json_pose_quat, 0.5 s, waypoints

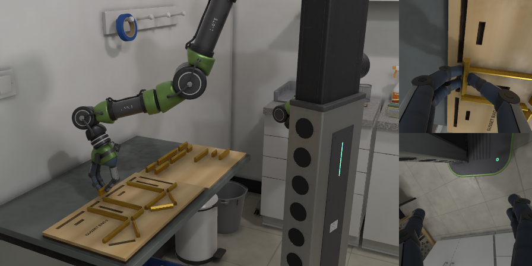R 71 -220 805, -28 0 -96, 96 0 -28, 126, tips 0 -75 146, 12 74 147, -12 74 147. L 345 539 870, 10 3 -99, -93 -35 -10, 3, tips 0 9 144, 12 -11 146, -12 -11 146. Base. Camera -803 1182 1484, 70 -64 -32, -68 -73 -1
{"right": {"position": [0.071, -0.220, 0.805], "rotation": [0.099, -0.700, -0.700, 0.101], "gripper": 0.126, "thumb": [0.000, -0.075, 0.146], "index": [0.012, 0.074, 0.147], "middle": [-0.012, 0.074, 0.147]}, "left": {"position": [0.345, 0.539, 0.870], "rotation": [0.041, -0.822, 0.567, -0.032], "gripper": 0.003, "thumb": [0.000, 0.009, 0.144], "index": [0.012, -0.011, 0.146], "middle": [-0.012, -0.011, 0.146]}, "base": [0.000, 0.000, 0.000]}

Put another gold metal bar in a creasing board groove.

{"right": {"rotation": [0.098, -0.700, -0.700, 0.101]}, "left": {"position": [0.349, 0.584, 0.861], "rotation": [0.043, -0.822, 0.568, -0.029], "gripper": 0.000, "thumb": [0.000, -0.015, 0.130], "index": [0.012, 0.012, 0.135], "middle": [-0.012, 0.012, 0.134]}}
